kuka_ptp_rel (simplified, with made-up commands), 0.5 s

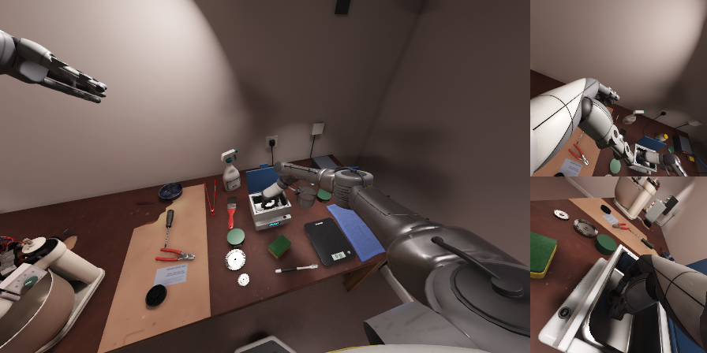R joints 57 33 -69 47 117 -58 -85, 691 -210 70, 0 2 -100, 0 100 2, 1, tips 18 38 123, 20 63 124, 7 48 68, -11 46 60. L joints 65 63 -17 117 78 -91 110, 644 214 705, 17 -76 -62, -86 -43 28, 104, tips 9 10 133, 25 -112 135, 7 -113 135, -11 -113 131. Torso joints 912. Camera 137 -22 818, 71 -21 -67, -28 -96 0

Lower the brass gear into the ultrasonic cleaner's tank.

R: PTP_REL {A1 0.90, A2 3.83, A3 -0.79, A4 7.24, A5 -0.53, A6 0.98, A7 4.67}
R: GRIP(12.4)
R: SET_thumb({thumb_x -1.3, thumb_y -7.8, thumb_z 0.0})
R: SET_index({index_x -1.0, index_y 8.9, index_z 0.0})
R: SET_middle({middle_x 0.0, middle_y -1.0, middle_z 6.1})
R: SET_ring({ring_x 0.0, ring_y -1.0, ring_z 6.1})
L: PTP_REL {A1 -0.06, A2 0.09, A3 0.10, A4 0.18, A5 0.07, A6 -0.02, A7 0.09}
